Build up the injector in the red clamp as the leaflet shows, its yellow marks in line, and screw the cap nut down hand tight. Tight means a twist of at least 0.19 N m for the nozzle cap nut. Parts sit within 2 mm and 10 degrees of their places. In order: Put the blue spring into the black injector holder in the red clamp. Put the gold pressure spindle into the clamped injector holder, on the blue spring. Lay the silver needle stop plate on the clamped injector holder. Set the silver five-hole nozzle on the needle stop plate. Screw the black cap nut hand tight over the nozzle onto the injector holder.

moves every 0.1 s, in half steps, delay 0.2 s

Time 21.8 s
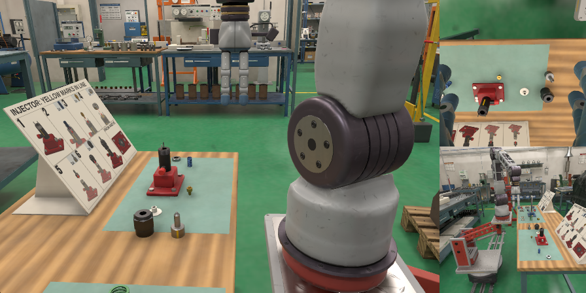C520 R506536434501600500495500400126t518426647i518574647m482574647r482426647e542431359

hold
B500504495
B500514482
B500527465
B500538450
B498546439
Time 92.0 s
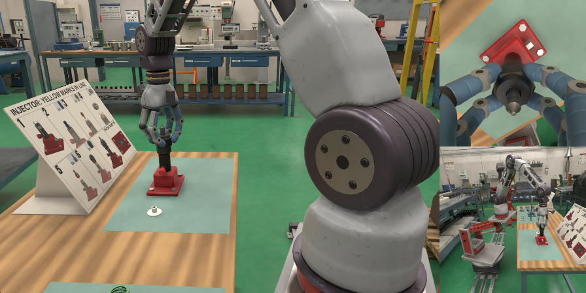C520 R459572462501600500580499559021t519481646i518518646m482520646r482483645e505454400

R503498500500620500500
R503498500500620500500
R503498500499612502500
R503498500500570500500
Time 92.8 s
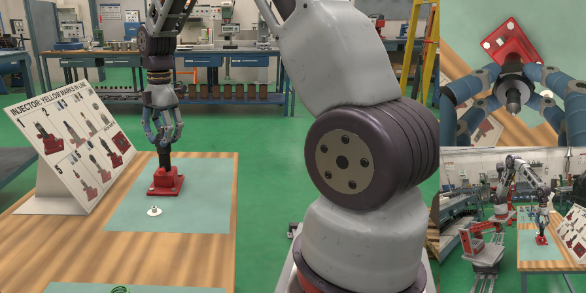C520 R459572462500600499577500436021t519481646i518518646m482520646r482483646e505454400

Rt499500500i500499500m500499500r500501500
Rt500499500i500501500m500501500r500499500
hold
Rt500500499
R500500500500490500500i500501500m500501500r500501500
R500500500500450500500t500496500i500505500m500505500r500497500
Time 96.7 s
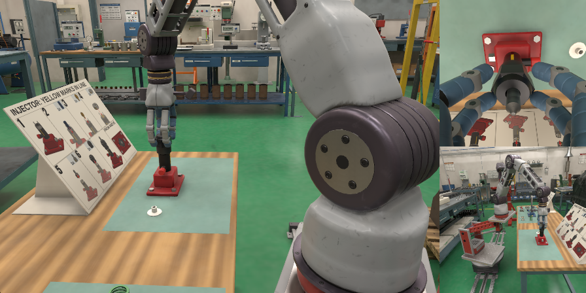C520 R459572462499600500493500400038t518473646i518527646m482526646r482474647e505454400

Rt500504500i500496500m500495500r500505500
Rt500504500i500496500m500495500r500505500
R500500500500508500500t500504500i500496500m500499500r500501499
R500500500500550500500t500499500i500496500m500500499r500500499
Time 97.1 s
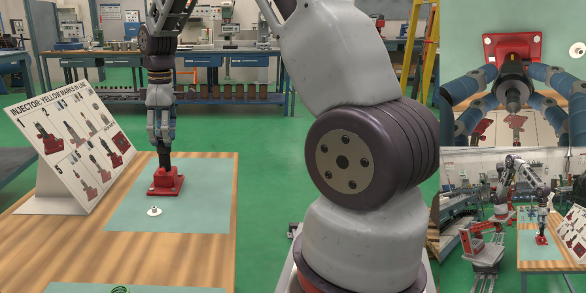C520 R459572462499600500493500400028t518478646i518523646m482522647r482479647e505454400

R500500500500594500500t500501500i500499500m500497499r500503499
R500500500499614502500t500510497i500488496m500483495r500516495
R500500500499618502500t500521492i500476489m500470487r500528488
R500500500500618500500t500526488i500467483m500463481r500535482
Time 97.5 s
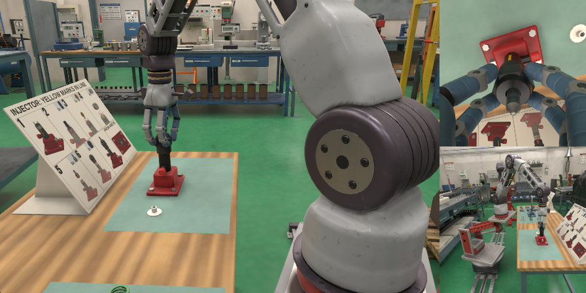C520 R459572462499600500449500414026t518478647i518520646m482522647r482480646e506454400

R500500500498618499500m500463481
R500500500499620502500r500533483
R500498500499620502500i500469484
R500498500499618502500
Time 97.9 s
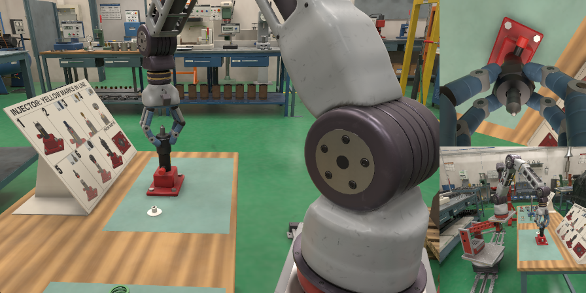C520 R459572462500600501400500496021t519481646i518518646m482520646r482483646e505454400

R500498500499618502500
R500498500499620502500
R500498500499620502500
R500498500499618502500
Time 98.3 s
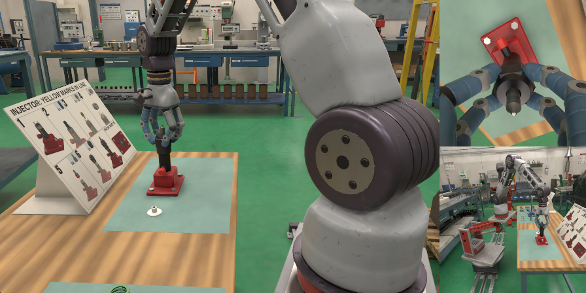C520 R459572462500600501426499567021t519481646i518518646m482520646r482483646e505454400

R500498500499618502500
R502498501499620502500
R502498501499620502500
R502498501499618502500
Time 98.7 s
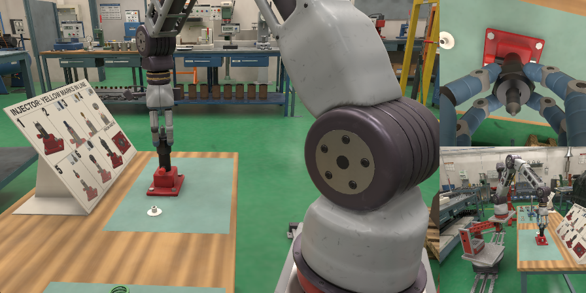C520 R459572462501600500517499599021t519481646i518518646m482520646r482483646e505454400

R502498501499618502500
R502498501500620500500
R502498501500620500500
R502498501499618502500
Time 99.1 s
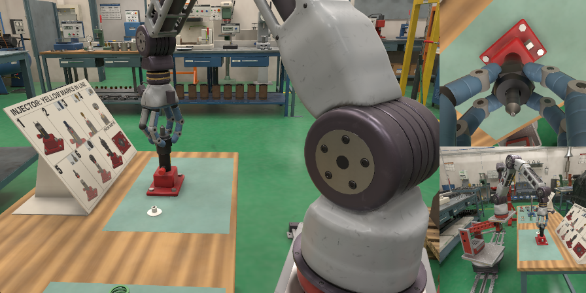C520 R459572462501600500581500559021t519481646i518518646m482520646r482483646e505454400

R502498501499618502500
R503498500500620500500
R503498500500612500500i501469484m501465482r501532484
R501498498500570500500
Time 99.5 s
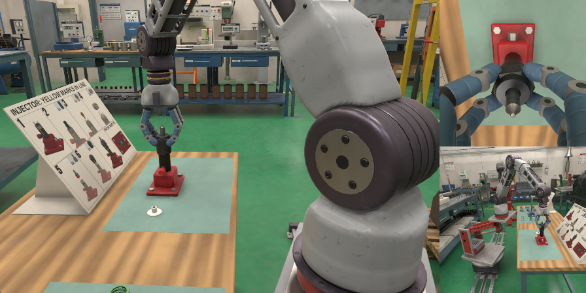C520 R459572462500600499593499463021t519481646i518518645m482520646r482482646e505455401

hold
hold
hold
Rt500513496i500483494m500481493r500517494
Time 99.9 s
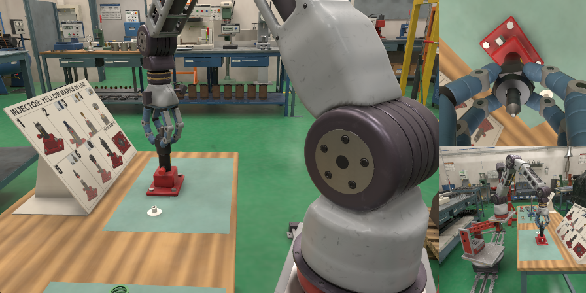C520 R459572462500600499577499437021t519481646i518518646m482520646r482482646e505454401

Rt500499500i500499500m500499500r500501500
Ri500501500m500501500r500499500
R500500500
Rt500500499i500500499r500501499
R500500500500492500500i500501500m500501500r500500499
R500500500500452500500t500496500i500504500m500505500r500496500
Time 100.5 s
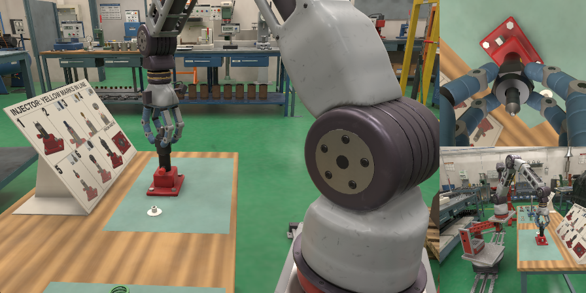C520 R459572462500600499578499438026t519478646i518521646m482522647r482480646e505454401

R500500500503408500500t499491500i500510500m500509500r500490500
R500500500503386500500i500510500r500489500
R500500500500382500500t499496500i500506500m500504500r500493500
R500500500500382500500r500498500
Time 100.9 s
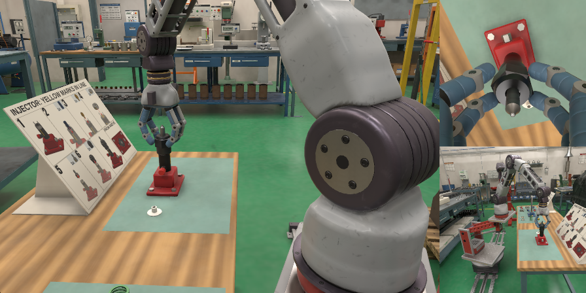C520 R459572462500600500599500489041t519471646i518528646m482529647r482472646e505454400

R500500500501382498500r500501500
R500500500501380498500
R500500500500380500500
R502500501500382500500
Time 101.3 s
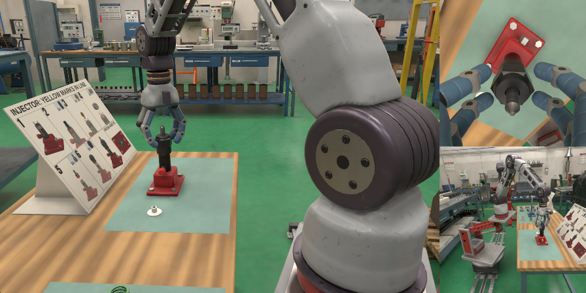C520 R459572462501600500571499570044t518470646i518530646m482530647r482470646e505454400

R500500500500382500500i500500501
R500500500500382500500
R500500500500382500500
R500500500502382501500
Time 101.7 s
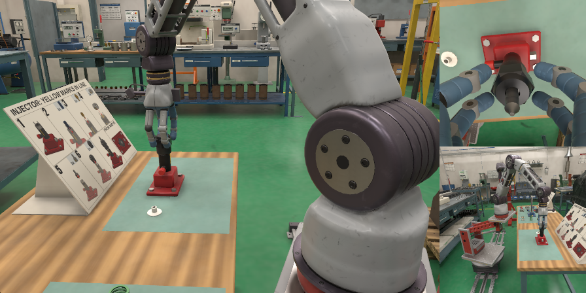C520 R459572462501600500490500600044t518470646i518531647m482530647r482470646e505454400

R500500500503380500500
R500500500501380498500
R500500500501382498500
R500500500500382500500
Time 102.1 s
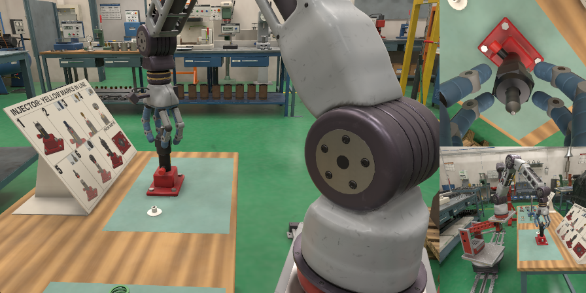C520 R459572462500600501411500545044t518470646i518530647m482530647r482470646e505454400

R500500500500382500500
R500500500501382498500
R500500500501382498500
R500500500500380500500
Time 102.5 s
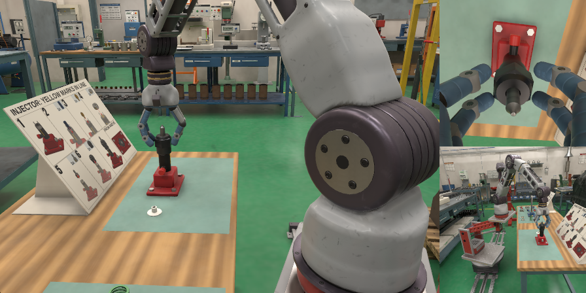C520 R459572462500600501408500460044t518470646i518530647m482530647r482470646e505454400

R500500500500380500500
R500500500501382498500
R500500500501390498500
R500500500500430500500
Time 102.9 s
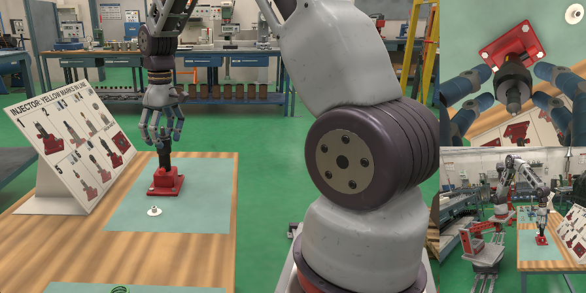C520 R459572462499600500463500407044t518470646i518530647m482530647r482470646e505454400

hold
R500500500500496500500
hold
hold
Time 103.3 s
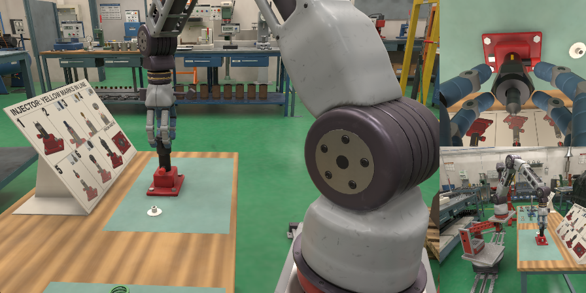C520 R459572462499600499493499400044t518470646i518530647m482530647r482470646e505454400

Rt500501501i500497500m500498500r500501500
Rt500504501i500494500m500495500r500505500
Rt500504500m500495500
Rt500506500i500494500m500495500r500505500
Rt500506500i500494500m500495500r500505500
Ri500494500m500495500r500505500
